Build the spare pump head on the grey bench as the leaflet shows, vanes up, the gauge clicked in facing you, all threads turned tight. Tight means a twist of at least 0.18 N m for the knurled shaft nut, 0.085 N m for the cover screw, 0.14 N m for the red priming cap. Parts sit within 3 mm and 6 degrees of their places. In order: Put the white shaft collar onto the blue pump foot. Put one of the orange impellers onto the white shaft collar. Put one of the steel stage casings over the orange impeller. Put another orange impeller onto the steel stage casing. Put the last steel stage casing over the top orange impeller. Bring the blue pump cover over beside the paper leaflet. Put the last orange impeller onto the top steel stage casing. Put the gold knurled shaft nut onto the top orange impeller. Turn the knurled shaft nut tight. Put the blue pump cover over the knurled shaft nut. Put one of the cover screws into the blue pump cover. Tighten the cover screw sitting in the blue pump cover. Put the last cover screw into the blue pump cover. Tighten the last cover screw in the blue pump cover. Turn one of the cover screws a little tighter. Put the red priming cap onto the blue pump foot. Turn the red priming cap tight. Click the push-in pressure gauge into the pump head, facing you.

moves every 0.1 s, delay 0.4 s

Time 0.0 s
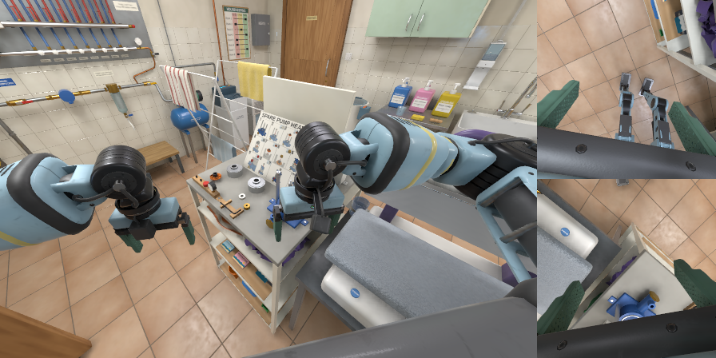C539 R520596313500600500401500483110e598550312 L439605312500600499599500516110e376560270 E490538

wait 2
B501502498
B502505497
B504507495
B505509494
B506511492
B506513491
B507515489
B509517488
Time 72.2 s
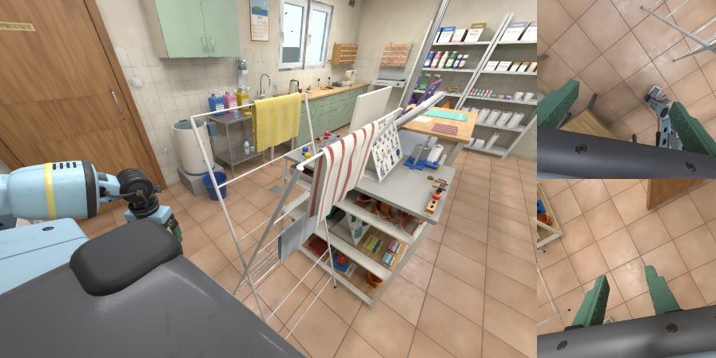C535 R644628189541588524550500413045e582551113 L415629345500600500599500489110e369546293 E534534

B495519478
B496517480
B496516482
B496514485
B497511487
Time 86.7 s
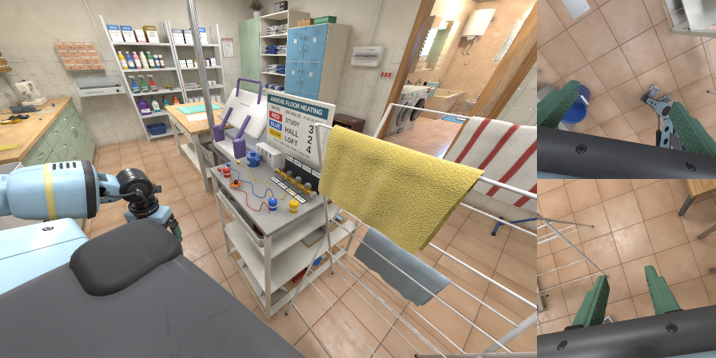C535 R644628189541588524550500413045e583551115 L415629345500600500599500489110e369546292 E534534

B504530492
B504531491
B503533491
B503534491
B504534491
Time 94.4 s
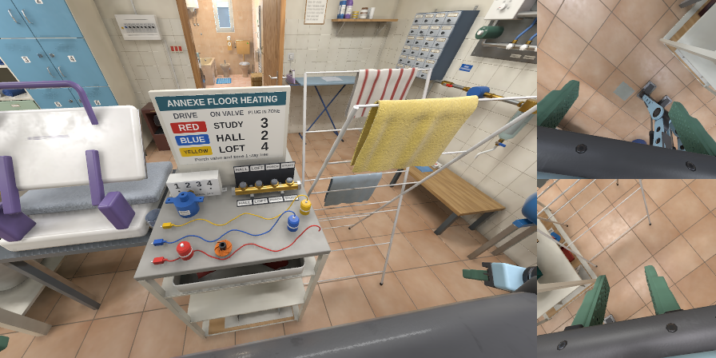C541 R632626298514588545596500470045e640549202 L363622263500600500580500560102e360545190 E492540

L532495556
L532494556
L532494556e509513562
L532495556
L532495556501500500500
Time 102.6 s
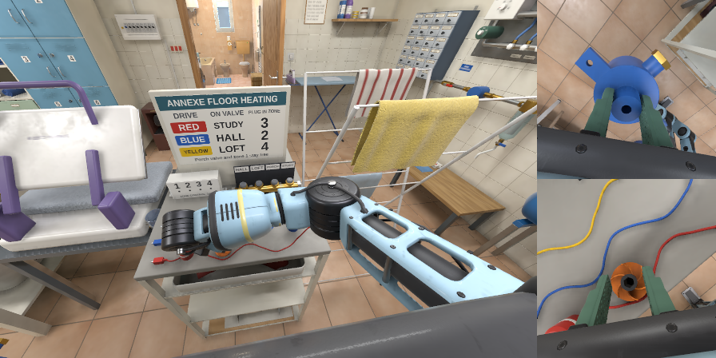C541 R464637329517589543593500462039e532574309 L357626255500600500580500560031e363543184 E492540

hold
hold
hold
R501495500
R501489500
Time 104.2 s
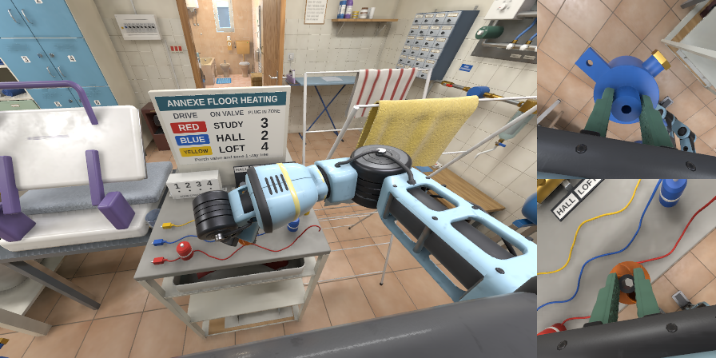C541 R492617326517588544593501463019e558557318 L357627255500600500580500560031e363543184 E492540

R565497506e569494479
R565500507500499499500e568497472 L501499500
R565500508500499499500e567498464
R564500508500499500500e565503457
R564501506500499500500
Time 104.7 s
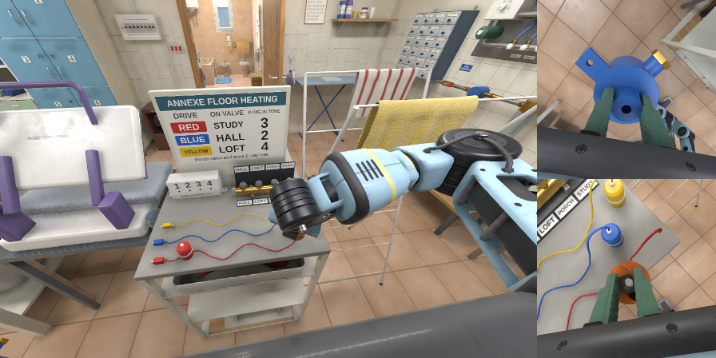C541 R527611327516588544593501464019e594551312 L357627255500600500580500560031e363543184 E492540

R564503503500499500500
R565504501500499500500
R564506498500499500500
R564507495500499500500
R564507493500499499500
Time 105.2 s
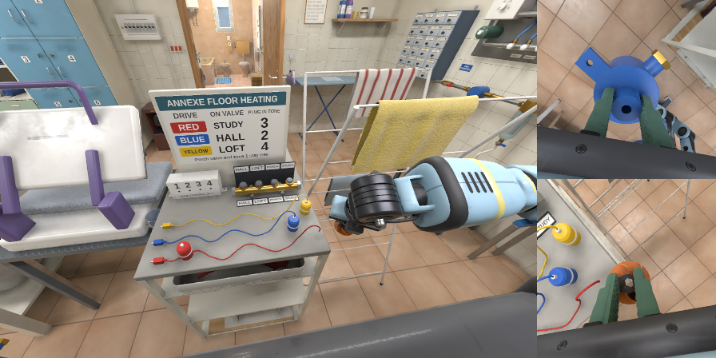C541 R562612330515588544594501466019e629552287 L358627255500600500580500560031e363543184 E492540

R563507491500499499500
R558509483500498500500
R553511474e506505433
R547513464501499500500
R542515457501499500500
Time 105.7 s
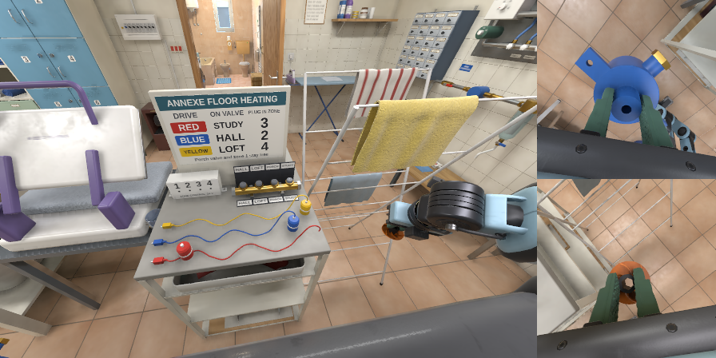C541 R598616328515588544595500468019e645555251 L358627255500600500580500560031e363543184 E492540

R538514456500499500500
R533512461500499500500e486495446
R524510471
R516507482
R508503492
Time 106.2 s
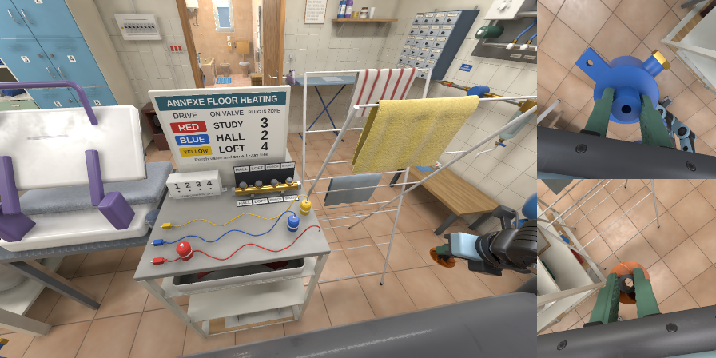C541 R623623308513588545596501470019e644554213 L358626255500600500580500560031e363543184 E492540

hold
hold
hold
R500500500 B500499500
B500497501
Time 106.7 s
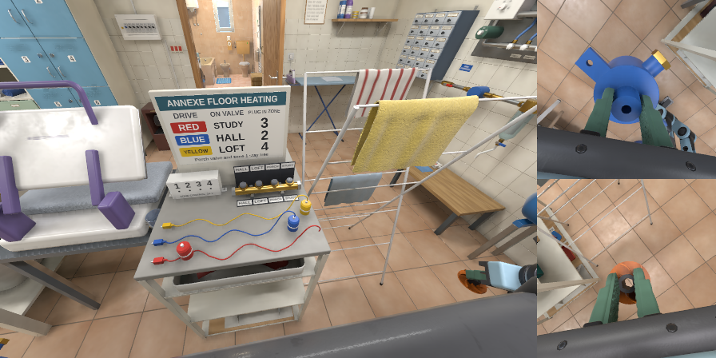C541 R631626299513588545596500471019e640553202 L358627255500600500580500560031e363543184 E492540

B499496501
B499494502
B499492502
B499490502
B499488503
B499487504
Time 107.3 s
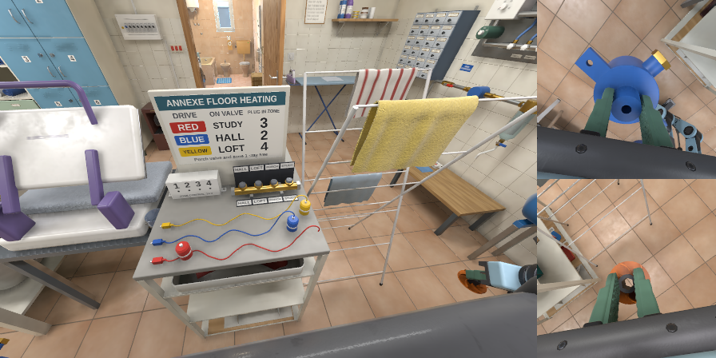C541 R631626299513588545596500471019e640553202 L358627255500600500580500560031e363543184 E492540

B498485504
B498483504
B498482505
B498481505
B498479506
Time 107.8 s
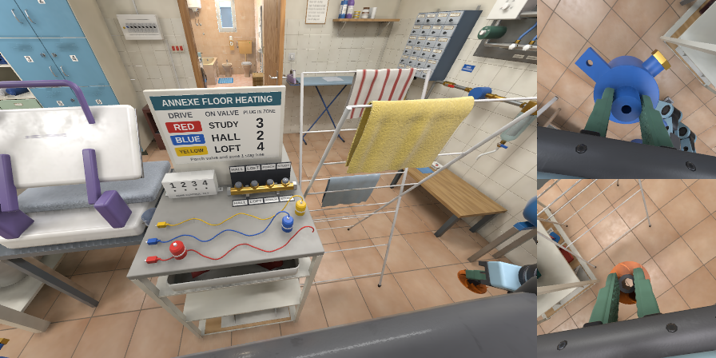C541 R631626299513588545596500471019e640553202 L358627255500600500580500560031e363543184 E492540

B497477506
B497475506
B497474507
B497473508
B497472508
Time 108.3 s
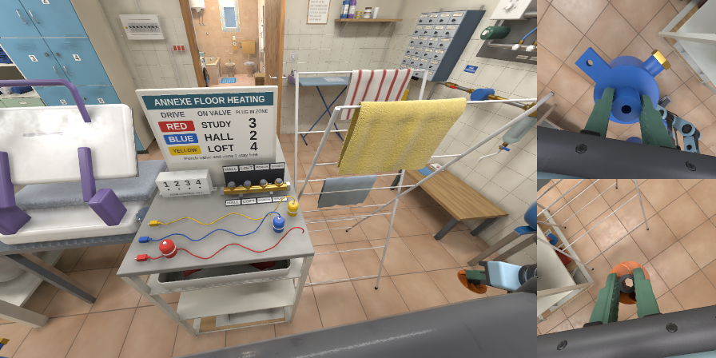C541 R631626299513588545596500471019e641553202 L358627255500600500580500560031e363543184 E492540

B497470507
B497469508
B497468509
B496467509
B496465509
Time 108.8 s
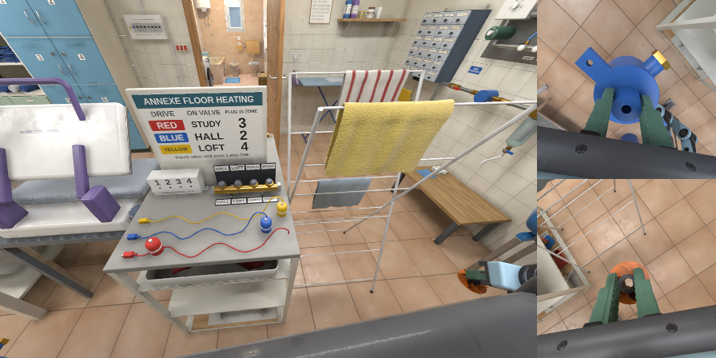C541 R631626299513588545596500471019e641553202 L358627255500600500580500560031e363543184 E492540

B496465509
B496464509
B496463510
B496462510
B496462510
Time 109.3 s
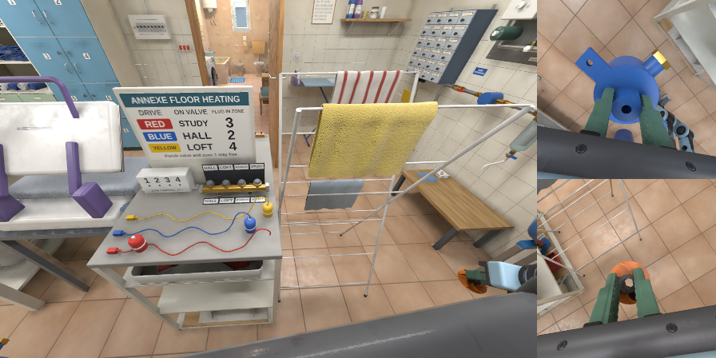C541 R631626299513588545596500471019e638553201 L358627255500600500580500560031e361543184 E492540

B496461510
B496461510
B496461510
B496460511
B496459511
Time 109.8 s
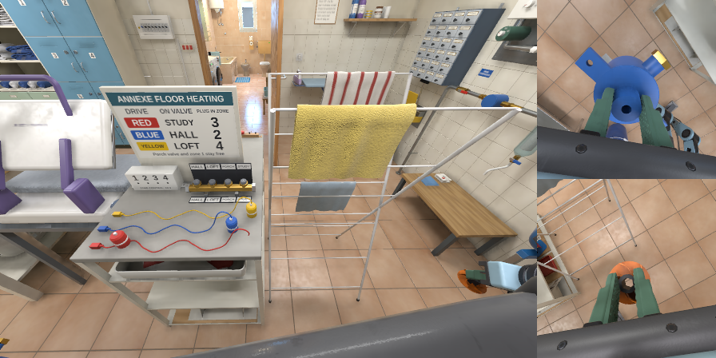C541 R631626299513588545596500471019e638553201 L358627255500600500580500560031e361543184 E492540

B496460511
B496460511
B496459511
B495459510
B495460510
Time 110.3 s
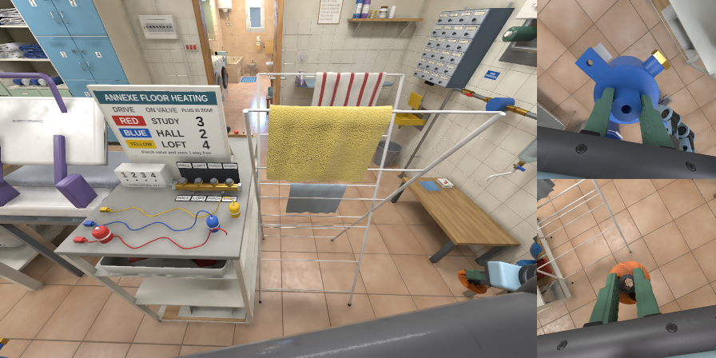C541 R631626299513588545596500471019e640553202 L358626255500600500580500560031e363543184 E492540

B496460511
B496460511
B496461510
B496461510
B496461510
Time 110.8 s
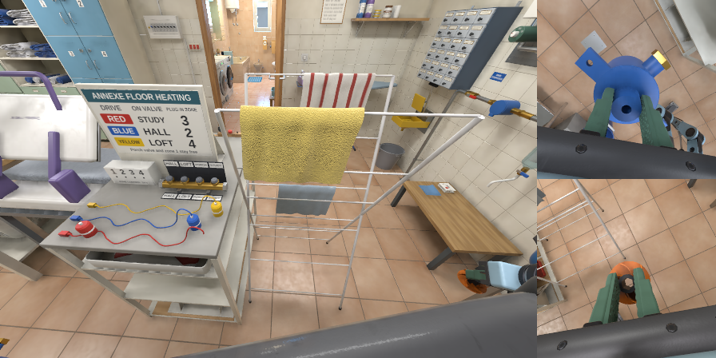C541 R631626299513588545596500471019e638553201 L358627255500600500580500560031e360543184 E492540

B496462510
B496463510
B496464510
B496465509
B496466509
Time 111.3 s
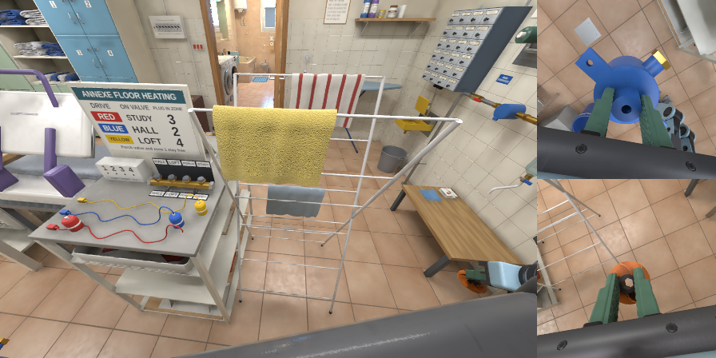C541 R631626299513588545596500471019e640553202 L358626255500600500580500560031e363543184 E492540

B497466509
B497467509
B497469508
B497470508
B497471508
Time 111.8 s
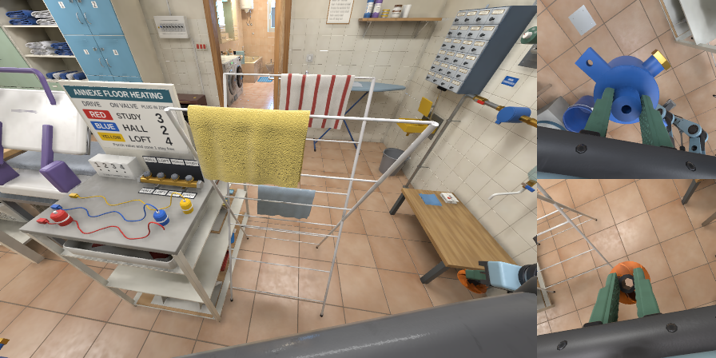C541 R631626299513588545596500471019e640553202 L358627255500600500580500560031e363543184 E492540

B497473507
B497474507
B497475507
B497476506
B497478505
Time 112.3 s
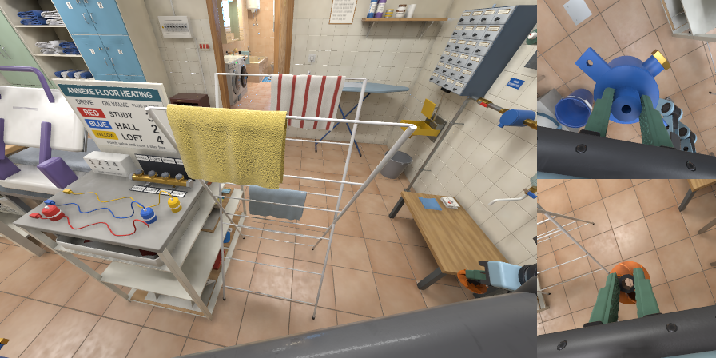C541 R631626299513588545596500471019e640553202 L358626255500600500580500560031e363543184 E492540

B498480505
B498482505
B498483505
B498484504
B499486504
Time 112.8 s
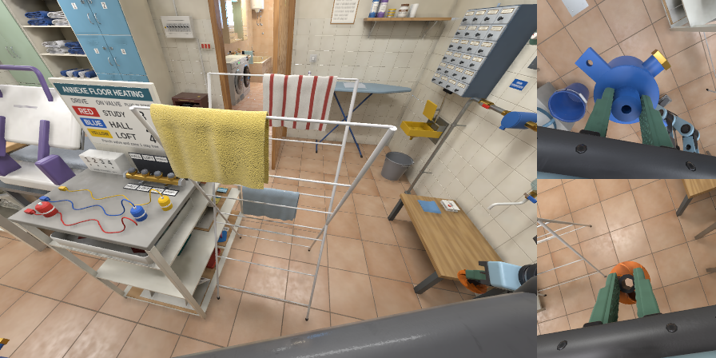C541 R631626299513588545596501471019e639553202 L358626255500600500580500560031e362543184 E492540

B499488503
B499490503
B499492502
B499493502
B499495501
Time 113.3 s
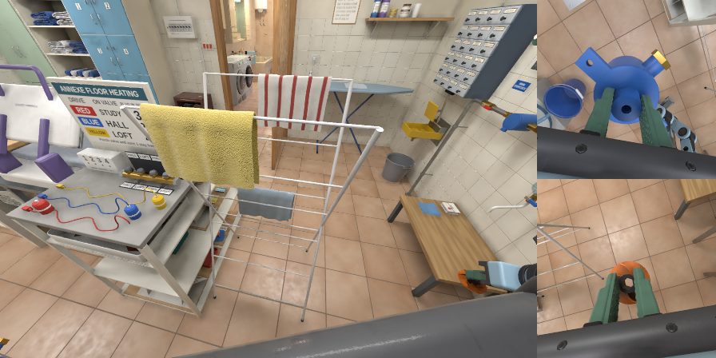C541 R631626299513588545596501471019e639553202 L358626255500600500580500560031e362543184 E492540

B500497501
hold
B499499502
B498497504
B497493508
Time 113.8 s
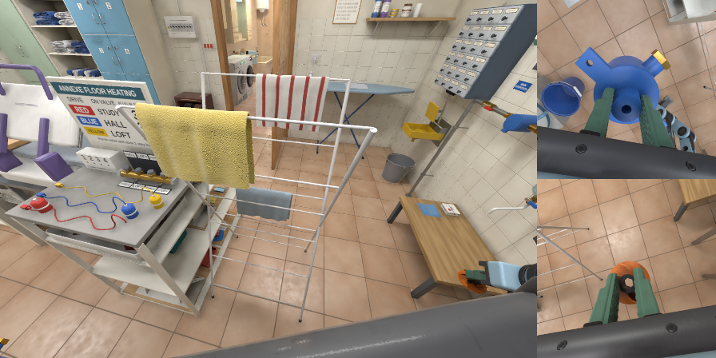C541 R631626299513588545596501471019e640553202 L357626255500600500580500560031e363543184 E492540

B495490513
B494488517
B493486520
B492483523
B491480526
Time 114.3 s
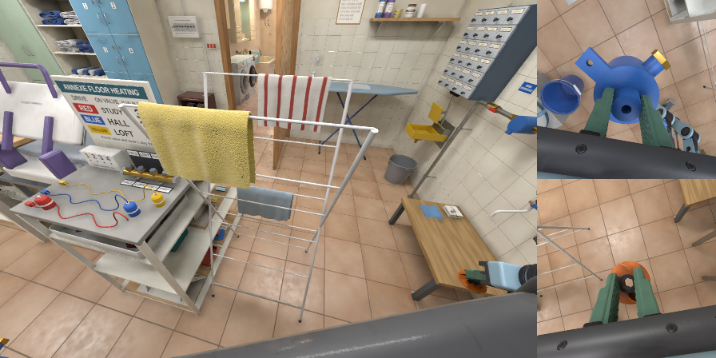C541 R631626299513588545596500471019e639553201 L358627255500600500580500560031e362543185 E492540

B489478530
B488476533
B488474536
B487471538
B486469541
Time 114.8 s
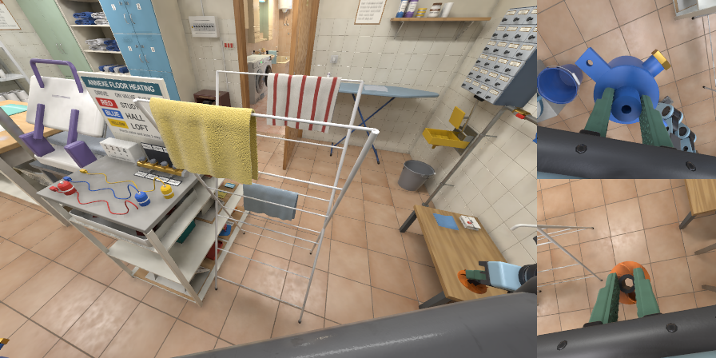C541 R631626299513588545596500471019e640553202 L358627255500600500580500560031e363543183 E492540

B485468544
B484466546
B484465547
B484463549
B483462551
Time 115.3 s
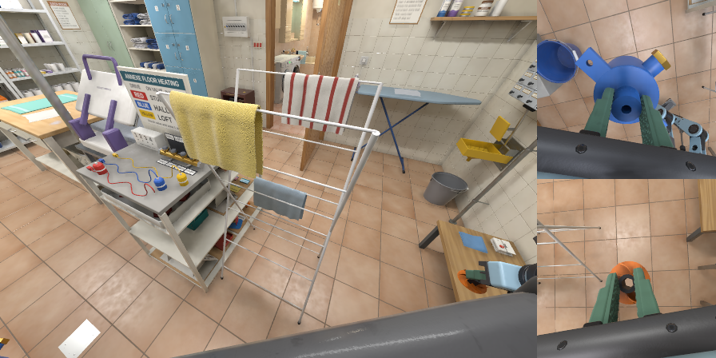C541 R631626299513588545596500471019e638553200 L358626255500600500580500560031e360543187 E492540

B482461552
B482461553
B482460554
B482460555
B482459555
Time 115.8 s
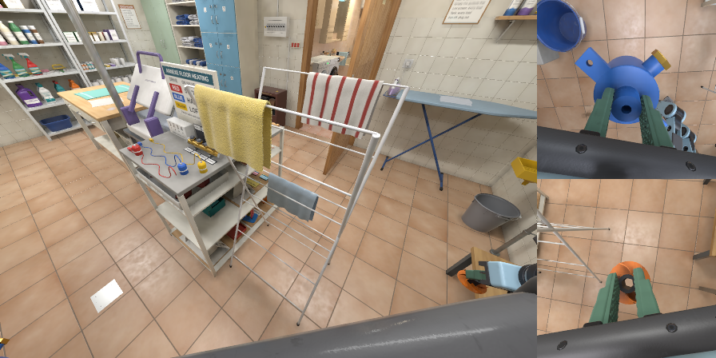C541 R631626299513588545596500471019e640553202 L358627255500600500580500560031e363543184 E492540

B482459554
B482460554
B482461553
B483461553
B483462552
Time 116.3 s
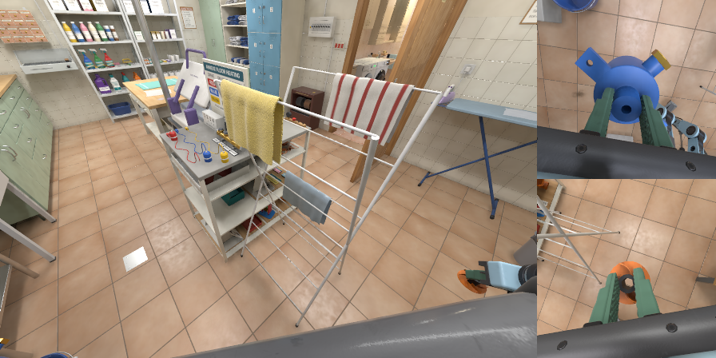C541 R631626299513588545596500471019e637553200 L358627255500600500580500560031e360543187 E492540

B483463550
B483464548
B484465546
B485467544
B486469542
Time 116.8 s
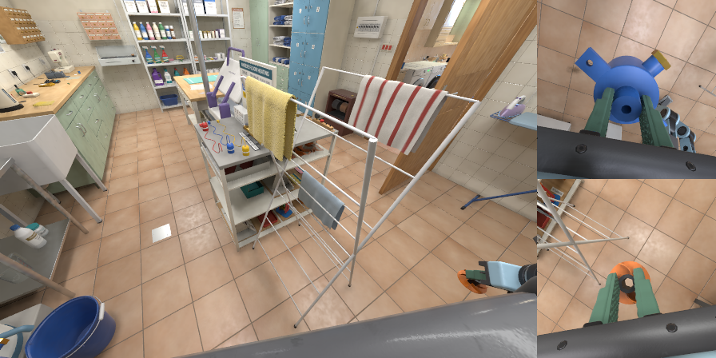C541 R631626299513588545596500471019e638553200 L358626255500600500580500560031e360543187 E492540

B487471540
B487473537
B488475534
B489477531
B490479528
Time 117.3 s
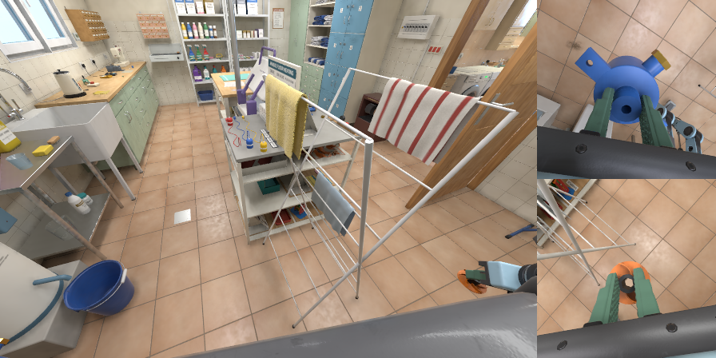C541 R631626299513588545596500471019e638553201 L358626255500600500580500560031e361543186 E492540

B491482525
B493485521
B494487518
B495490514
B496493510
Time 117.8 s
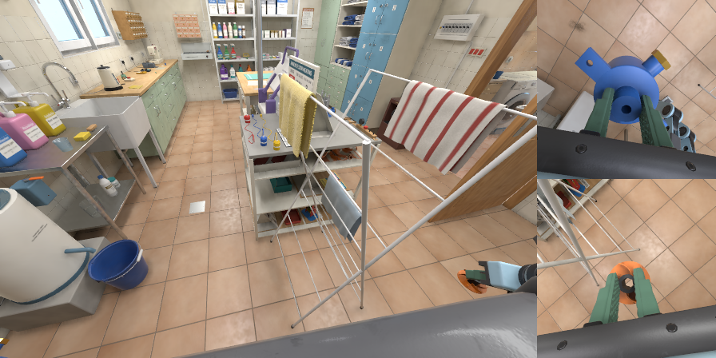C541 R631626299513588545596501471019e639553201 L357626255500600500580500560031e361543185 E492540

B498495506
hold
hold
B500498500
B500495500
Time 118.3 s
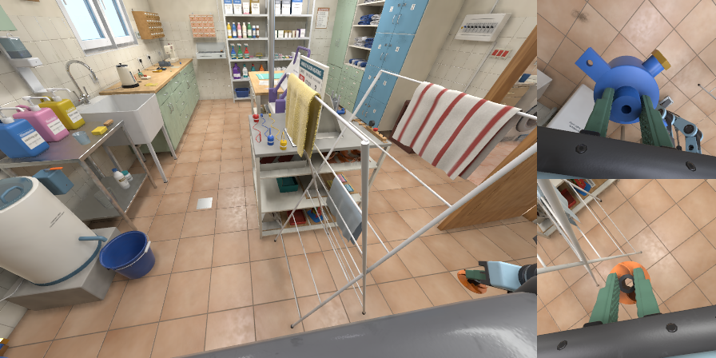C541 R631626299513588545596501471019e640553202 L358626255500600500580500560031e363543184 E492540

B500493500
B499492500
B499490500
B500488500
B500486500
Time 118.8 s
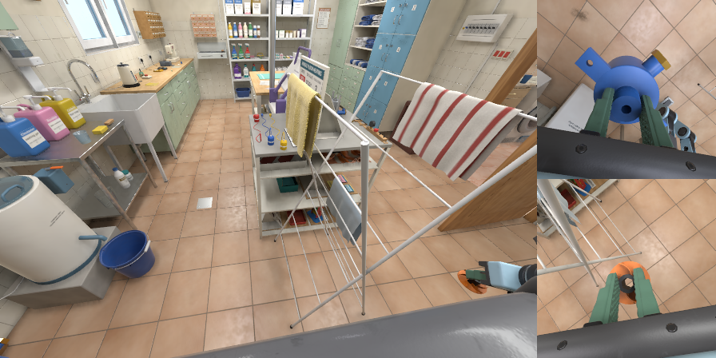C541 R631626299513588545596500471019e640553202 L358626255500600500580500560031e362543184 E492540

B500485500
B500483500
B500481500
B500479500
B500478500
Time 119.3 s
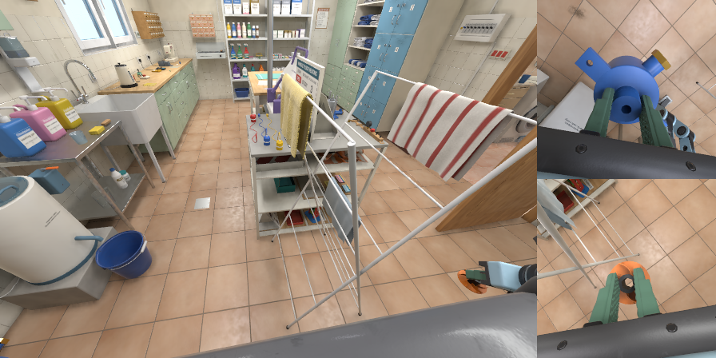C541 R631626299513588545596500471019e639553202 L358627255500600500580500560031e362543183 E492540

B500477500
B500475500
B500473499
B500472499
B500471500
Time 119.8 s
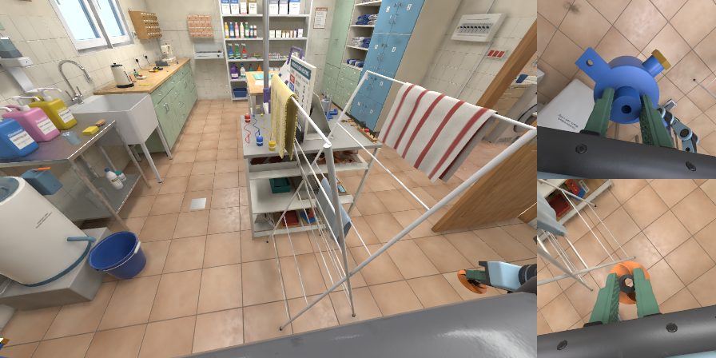C541 R631626299513588545596500471019e639553202 L358627255500600500580500560031e362543183 E492540

B499469500
B499468500
B500467500
B500466500
B500465499
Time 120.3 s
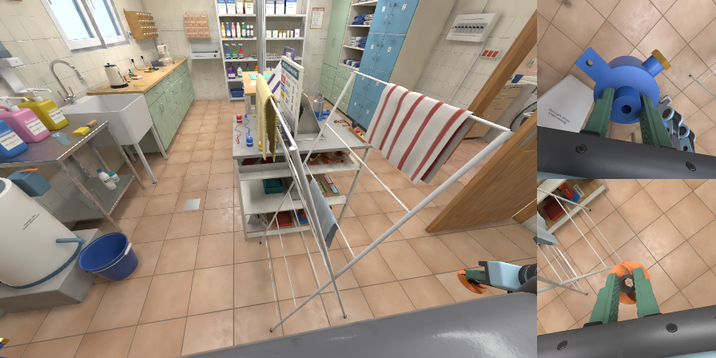C541 R631626299513588545596500471019e639553202 L358627255500600500580500560031e361543183 E492540

B500464499
B500463500
B500463500
B500462500
B499461499
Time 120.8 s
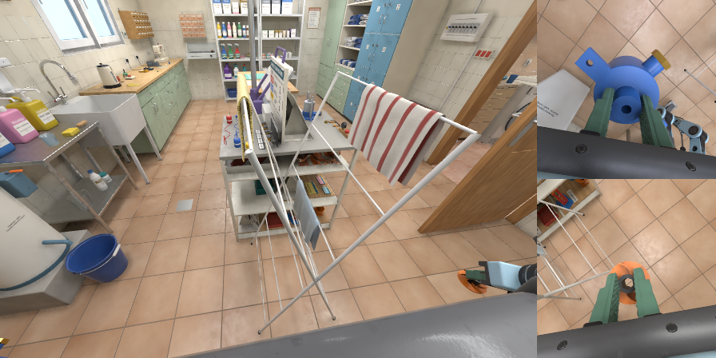C541 R631626299513588545596500471019e640553202 L358627255500600500580500560031e363543184 E492540

B499460499
B500460500
B500460500
B500460500
B500460499
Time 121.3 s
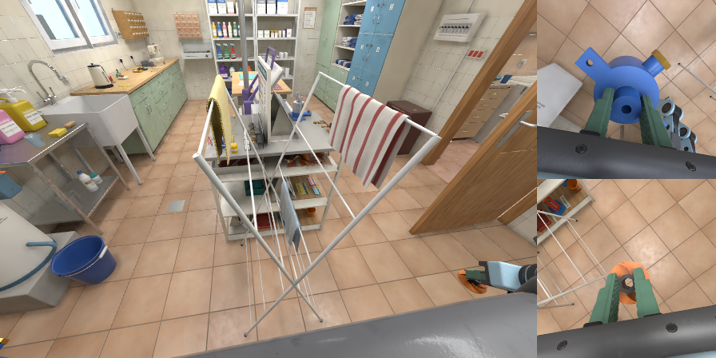C541 R631626299513588545596500471019e640553202 L358627255500600500580500560031e363543184 E492540

B500460499
B499460500
B499460500
B500460500
B500460499
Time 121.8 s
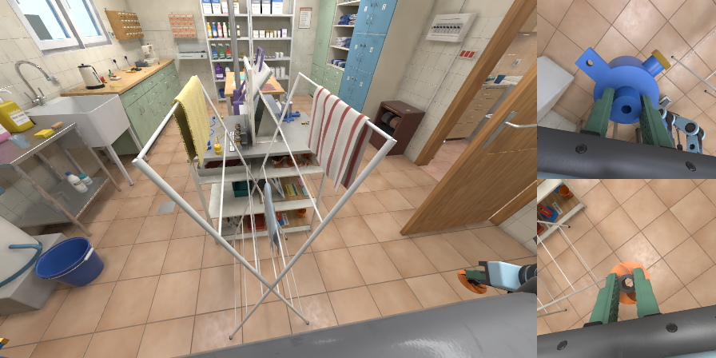C541 R631626299513588545596500471019e640553202 L358627255500600500580500560031e363543184 E492540

B500460499
B500461500
B500462500
B500462500
B500462499
